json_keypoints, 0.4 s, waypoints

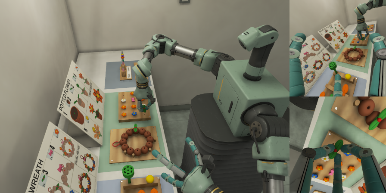R 456 -178 86, -1 0 -100, 100 0 -1, 16, tips 0 -17 147, 13 8 145, -13 8 145. L 406 290 294, 52 -85 -7, -82 -52 23, 142, tips 0 82 147, 71 -41 147, -71 -41 147. Base. Camera 515 683 871, -6 -77 -63, -100 9 -1
{"right": {"points": [457.4, -177.8, 205.6, 438.3, -177.5, 85.8, 473.9, -177.6, 85.4], "thumb": [0.0, -16.5, 146.5], "index": [13.2, 8.3, 144.8], "middle": [-13.3, 7.5, 145.2]}, "left": {"points": [344.2, 392.0, 302.8, 339.5, 247.6, 312.6, 473.1, 331.7, 276.0], "thumb": [0.0, 82.0, 146.6], "index": [71.1, -41.0, 146.5], "middle": [-71.1, -41.0, 146.5]}, "base": [0.0, 0.0, 0.000]}

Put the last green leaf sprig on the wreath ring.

{"right": {"points": [475.2, -78.9, 215.6, 464.7, -78.8, 95.6, 485.4, -78.9, 95.6], "thumb": [0.0, -9.5, 143.5], "index": [14.1, 4.3, 144.7], "middle": [-13.2, 2.7, 144.2]}, "left": {"points": [344.6, 392.8, 302.4, 339.9, 248.4, 312.3, 473.6, 332.6, 275.8]}, "base": [0.6, 0.9, 0.000]}
